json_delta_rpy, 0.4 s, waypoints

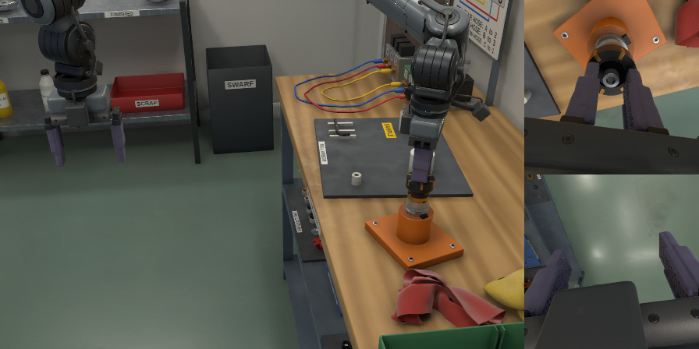R 531 -64 253, 0 0 -100, 0 -100 0, 94. L 539 542 173, 0 0 -100, 88 -48 0, 27. Base. Camera 1476 160 764, -85 7 -52, 10 99 -3

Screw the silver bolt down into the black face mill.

{"right": {"position": {"x": -0.1, "y": 0.1, "z": -0.2}}, "left": {"position": {"x": 0.0, "y": -0.3, "z": -0.6}, "rotation": {"roll": 0.4, "pitch": 0.2, "yaw": 50.8}}}
